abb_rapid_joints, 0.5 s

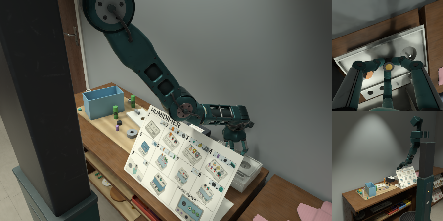R joints 26 29 48 35 -58 98, 544 -183 66, 5 -16 -99, -77 -63 7, 21, tips 0 -17 152, 17 10 152, -17 10 152. Torso joints 819. Base. Camera -245 -473 752, 64 56 -52, 68 -73 5
MoveAbsJ [25.6,28.8,48.2,34.8,-58.1,97.8], vmax, fine, tool0;
g_MoveTo 21.1;
Set_thumb [0.0,-16.8,151.8];
Set_index [17.1,9.8,151.7];
Set_middle [-17.3,10.0,151.6];
Set_torso [819.3];
Set_base [0.0,0.0,0.0];

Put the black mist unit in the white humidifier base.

MoveAbsJ [25.5,29.0,47.7,34.8,-57.9,97.8], vmax, fine, tool0;
g_MoveTo 23.4;
Set_thumb [0.0,-17.9,151.9];
Set_index [18.1,9.9,151.7];
Set_middle [-18.6,11.2,151.9];
